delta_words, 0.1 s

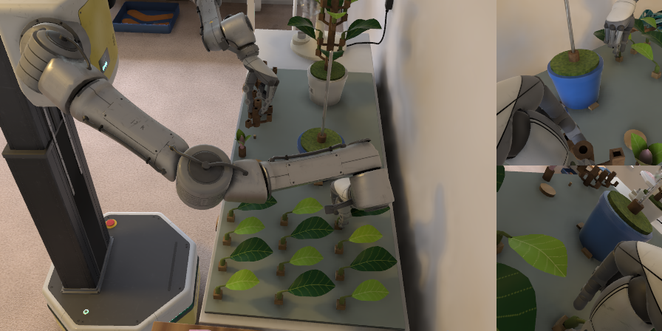R 210 950 825, 2 100 2, -17 -2 98, 13, tips 15 30 134, 16 71 135, 7 47 80, -11 43 71. L 13 879 1169, -20 89 -41, -90 0 43, 7, tips 16 -34 134, 17 -65 135, 7 -48 68, -11 -46 61. Base. Camera 998, -1 68 73, 100 1 0

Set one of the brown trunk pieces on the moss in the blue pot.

R right 0 close 1t500500500i500500500m500500500r500500500 L right 21 up 64 near 18 ccw 1 close 7t501489497i502511497m500500500r500500500 B500500500
